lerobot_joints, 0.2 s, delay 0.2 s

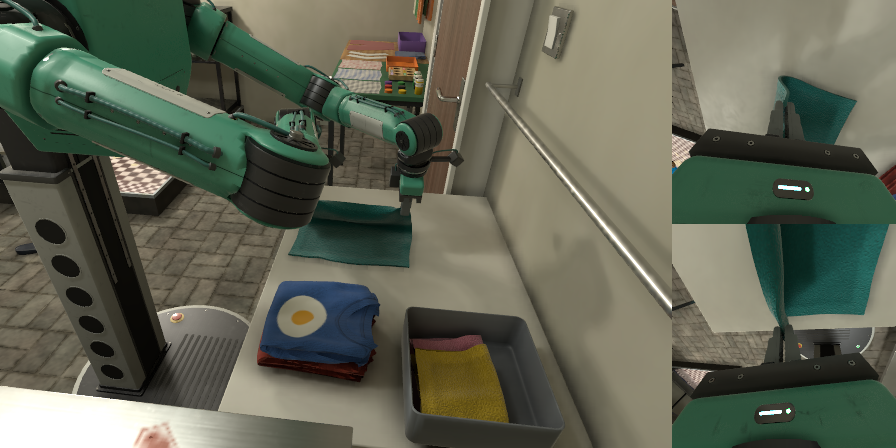R joints 74 12 -103 110 67 -67 102, 399 97 85, 0 25 -97, 0 -97 -25, 4. L joints 59 13 -66 75 48 -107 53, 647 90 86, 0 25 -97, 1 -97 -25, 4. Torso joints 684. Base. Camera 561 -734 571, -8 83 -55, 99 11 3
{"right_j1.pos": 74.3, "right_j2.pos": 12.3, "right_j3.pos": -102.6, "right_j4.pos": 110.5, "right_j5.pos": 66.7, "right_j6.pos": -66.9, "right_j7.pos": 102.2, "right_grip.pos": 4, "left_j1.pos": 58.7, "left_j2.pos": 13.5, "left_j3.pos": -66.4, "left_j4.pos": 75.2, "left_j5.pos": 47.7, "left_j6.pos": -106.8, "left_j7.pos": 52.6, "left_grip.pos": 4, "t1.pos": 684.3, "forward.pos": 0.0, "left.pos": 0.0, "turn_left.pos": 0.0}

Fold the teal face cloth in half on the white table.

{"right_j1.pos": 71.0, "right_j2.pos": 22.9, "right_j3.pos": -102.4, "right_j4.pos": 116.3, "right_j5.pos": 62.2, "right_j6.pos": -58.9, "right_j7.pos": 98.1, "right_grip.pos": 0, "left_j1.pos": 60.6, "left_j2.pos": 4.7, "left_j3.pos": -70.9, "left_j4.pos": 66.1, "left_j5.pos": 43.6, "left_j6.pos": -109.5, "left_j7.pos": 54.2, "left_grip.pos": 0, "t1.pos": 684.4, "forward.pos": 0.2, "left.pos": 0.1, "turn_left.pos": 0.0}
